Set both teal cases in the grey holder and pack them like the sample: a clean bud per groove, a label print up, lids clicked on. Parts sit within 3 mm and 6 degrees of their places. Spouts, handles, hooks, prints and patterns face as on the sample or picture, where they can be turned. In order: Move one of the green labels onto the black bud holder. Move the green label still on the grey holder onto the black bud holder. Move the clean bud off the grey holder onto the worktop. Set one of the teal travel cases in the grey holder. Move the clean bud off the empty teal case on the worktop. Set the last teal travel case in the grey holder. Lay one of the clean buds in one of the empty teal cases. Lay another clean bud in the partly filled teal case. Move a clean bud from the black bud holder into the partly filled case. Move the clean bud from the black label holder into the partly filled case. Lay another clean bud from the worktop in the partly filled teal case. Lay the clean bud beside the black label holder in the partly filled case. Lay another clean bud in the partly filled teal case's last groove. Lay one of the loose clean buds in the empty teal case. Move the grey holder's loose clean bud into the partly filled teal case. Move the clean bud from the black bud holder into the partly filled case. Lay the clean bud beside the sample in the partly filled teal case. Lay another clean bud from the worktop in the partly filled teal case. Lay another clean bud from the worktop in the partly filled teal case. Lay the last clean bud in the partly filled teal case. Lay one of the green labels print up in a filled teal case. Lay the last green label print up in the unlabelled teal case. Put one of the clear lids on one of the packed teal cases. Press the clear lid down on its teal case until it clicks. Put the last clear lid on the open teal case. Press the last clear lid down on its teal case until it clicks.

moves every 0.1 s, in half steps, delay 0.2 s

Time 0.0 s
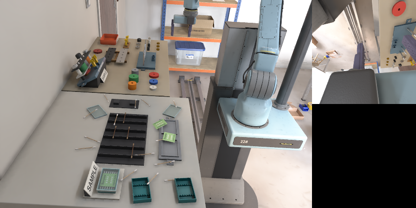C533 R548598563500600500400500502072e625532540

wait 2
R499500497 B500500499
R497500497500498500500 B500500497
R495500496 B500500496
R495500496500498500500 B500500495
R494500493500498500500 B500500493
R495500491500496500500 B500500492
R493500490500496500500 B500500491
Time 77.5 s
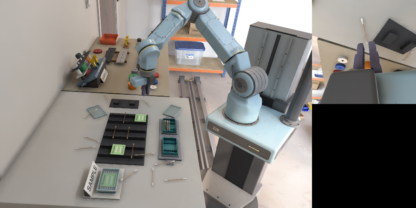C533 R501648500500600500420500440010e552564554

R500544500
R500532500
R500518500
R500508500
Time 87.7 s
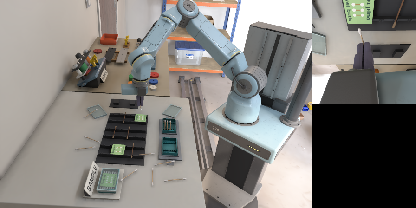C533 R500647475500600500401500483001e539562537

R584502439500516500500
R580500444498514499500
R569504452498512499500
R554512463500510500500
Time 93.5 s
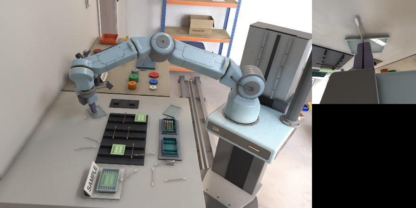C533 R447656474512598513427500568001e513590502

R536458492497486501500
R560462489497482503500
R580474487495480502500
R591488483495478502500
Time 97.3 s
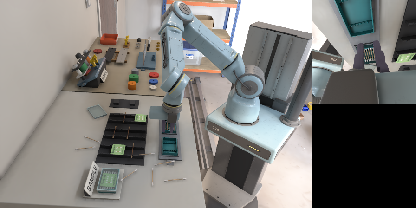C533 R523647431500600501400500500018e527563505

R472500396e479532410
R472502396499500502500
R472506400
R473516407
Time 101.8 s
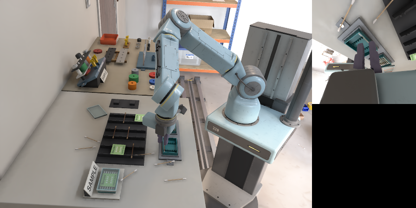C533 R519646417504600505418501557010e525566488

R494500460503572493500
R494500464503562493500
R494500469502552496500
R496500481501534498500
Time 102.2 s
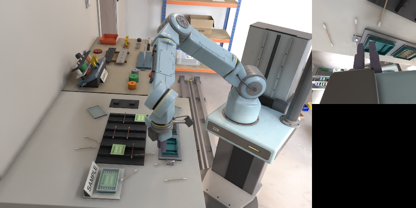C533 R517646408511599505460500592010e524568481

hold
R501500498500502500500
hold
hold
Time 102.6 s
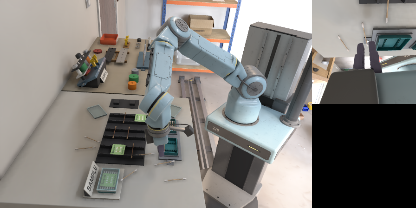C533 R516646404513599503479500598010e524569479

R500512500498500499500
R500532500
R499544502500502500500e483530499
R500546500
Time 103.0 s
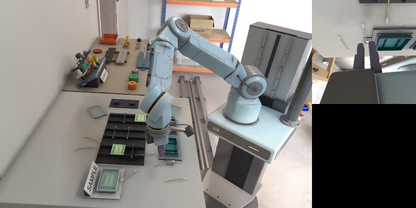C533 R517648404513599502479501598010e522571479

R500536500
R500522500
R500512500
hold
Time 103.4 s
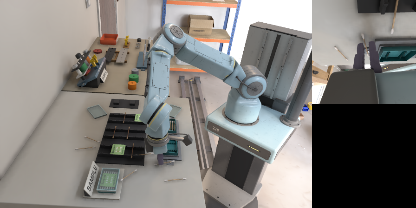C533 R517656404513599502480500598010e520576478

hold
R500500500500500500490
hold
hold
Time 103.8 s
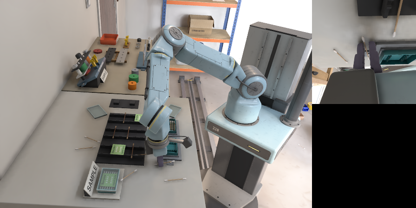C533 R517657404513599502480500598010e520576478

hold
hold
R499492502500496500500
R499482502500488500500
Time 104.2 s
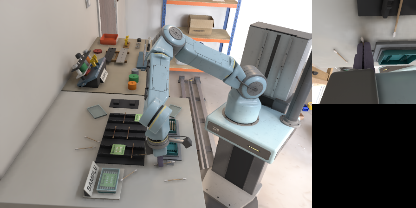C533 R517657404513599502480500598001e520576478

R500474504499470502500
R501470507498448505500
R504470515498438505500
R509476524498436505500
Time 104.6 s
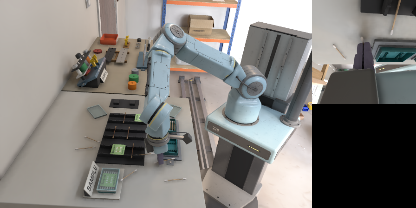C533 R517653405512599504464501593001e521573479

R509484530498434505500
R510492533496434505500
R511498534494436504500
R511500535494436504500
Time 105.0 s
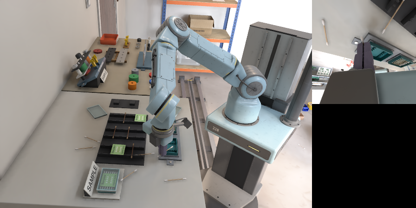C533 R518649410505600506424500565001e523568484

R511500534495436502500
R512506532495436502500
R509512524495448502500
R503518512496470500500
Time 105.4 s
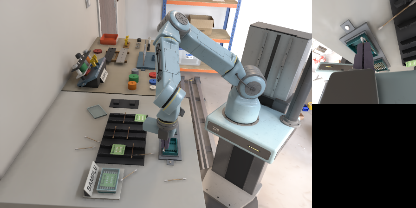C533 R521649418501600502402500521001e524566493

R501516503498488499500
hold
hold
hold
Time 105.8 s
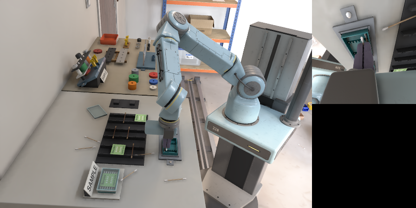C533 R522652420500600500400500500001e523568495

R498500499500500500510
R500500500500500500504
R500500500
R500492500500508500500
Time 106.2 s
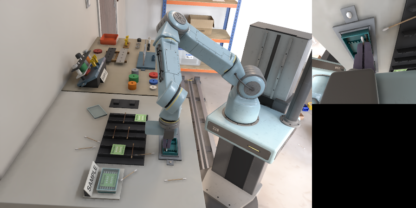C533 R522652420500600500400500501011e523568495

R500482500500516500500
R496474498500534500500
R491470496498554499500
R483474495497566501500e505490504
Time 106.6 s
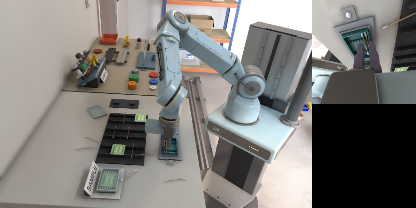C533 R522649420500600500400500510010e525565495

R475480493497568501500
R469490491497568501500
R466494487499570502500
R466498487499568502500
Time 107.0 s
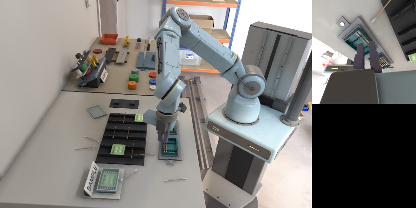C533 R517644419499600498417500555010e525564495

R467500490497568501500
R468500492497562501500
R473500492499552502500
R484500493500536500500
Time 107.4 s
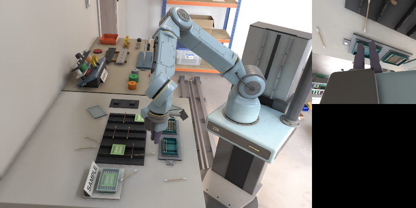C533 R510644417497600498456500590010e525564492

hold
R497500501
hold
R500500500
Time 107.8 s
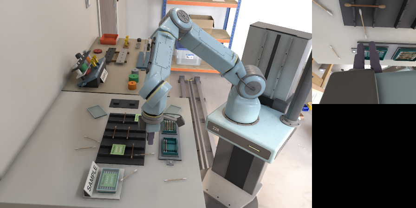C533 R507644416497600499476500597010e525564491

R500514500
R500538500
R498554499
R500556500
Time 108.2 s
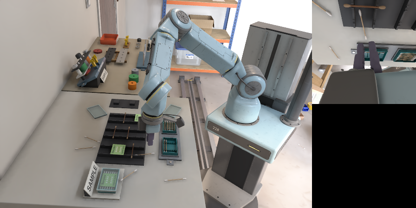C533 R507647416497600499475500597010e524566490

R500544500
R500528500
R500512500
R500504500
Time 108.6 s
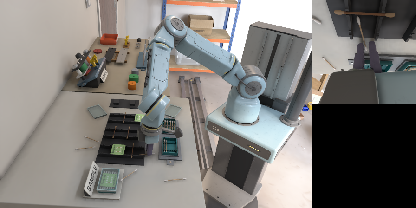C533 R507657416497600499475500597010e521571489

hold
hold
R500500500499500502490
hold
hold
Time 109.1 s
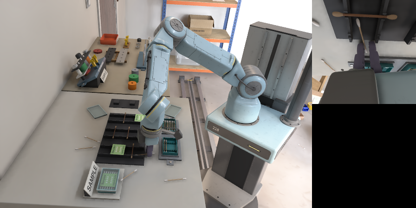C533 R507658416497600499475500597010e521572489

hold
hold
R500492500
R500480500
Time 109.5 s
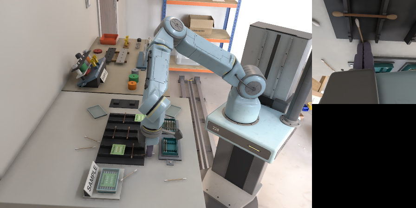C533 R507658416496600498475501597001e521571489

R504470502503484499500
R506464505503460499500
R515468511501442498500
R527476518501434498500
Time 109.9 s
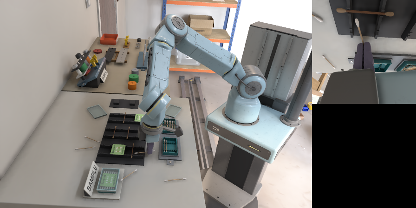C533 R507653416496600499466500594001e523568490

R533488524501432498500
R536494527503432499500
R536498527503432497500
R539500526503432497500e504498526
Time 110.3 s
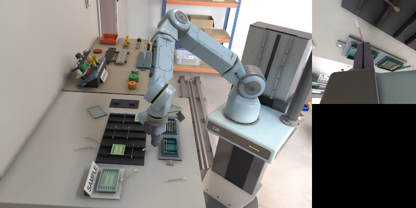C533 R513648420498600498426500567001e525565496

R536504527503434499500e502502525
R534510526503434499500
R525516518503448499500
R510520507500470500500
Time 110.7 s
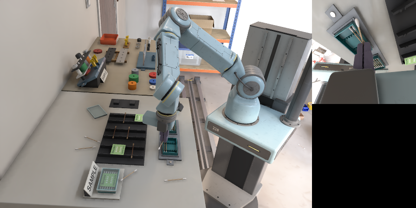C533 R521649426500600500402500522001e525565501

R504516502500486500500
hold
R500502500
hold
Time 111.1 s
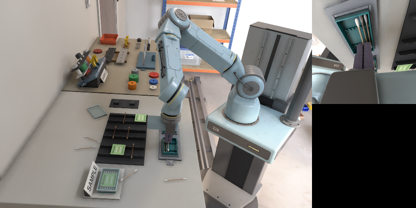C533 R524652428500600501400500501001e525566501

R500500500500500500510
R500500500
hold
R500492500500502500500
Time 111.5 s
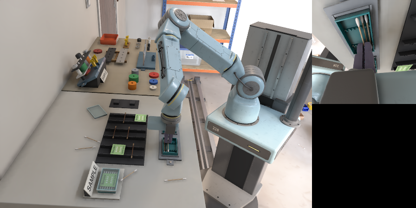C533 R524652428500600501400500501013e524566501

R498480499498506499500
R489470486497514501492
R473466468497524501500
R457472448496530500500
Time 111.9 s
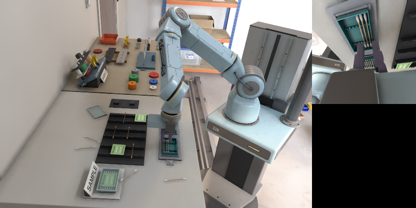C533 R522648427500600500400500506015e526564501

R449486438496534500500
R444496434495536502500
R443498431495536502500
R442498433495538502500
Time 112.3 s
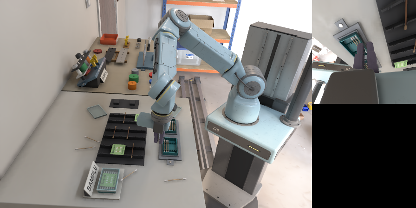C533 R512644414499600497405500531006e524566492

R442500433495538502500
R449500438494534504500
R455500445496528505500
R466500459497522503500
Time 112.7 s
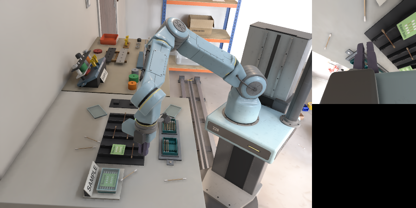C533 R499644399496600494417500556006e522572479

R475500472497516501500
R485500485499508502500
hold
hold
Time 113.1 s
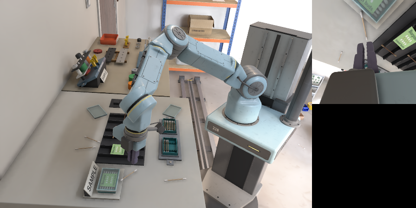C533 R494644393494600493424500566006e522575472

hold
R500502500500500500506
R500522500
R499544502501502498500
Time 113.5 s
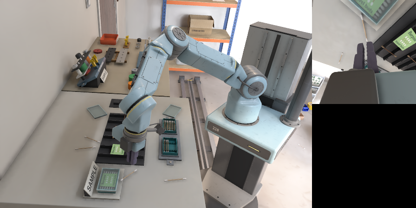C533 R494645393493600493424500566007e522575472

R499554502
R500548500
R500536500
R500520500
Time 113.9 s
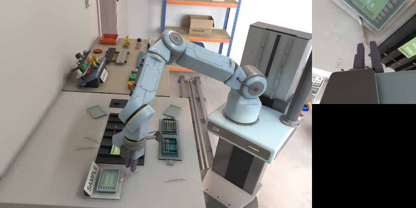C533 R494655393494600493425500566012e519580471

R502508501
R500502500
hold
hold
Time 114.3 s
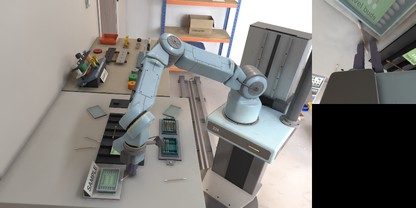C533 R493658393494600493425500566012e519582471

R500500500500500500488
hold
hold
hold
hold
